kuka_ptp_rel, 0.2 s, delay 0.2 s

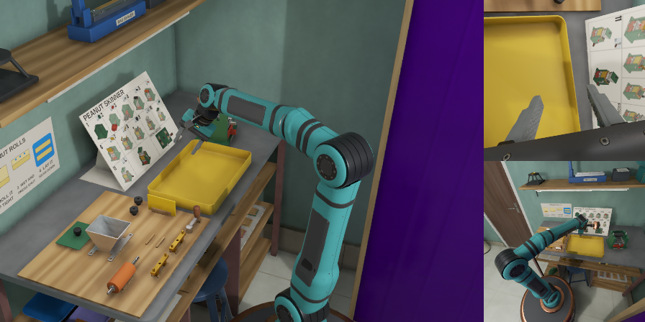R joints -40 -12 112 20 59 47, 438 408 167, 9 47 -88, 21 85 48, 62. Base. Camera -1182 163 1146, 84 3 -54, 5 -100 2

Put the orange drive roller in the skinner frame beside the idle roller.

PTP_REL {A1 -7.25, A2 -1.03, A3 1.09, A4 -4.39, A5 1.26, A6 9.27}
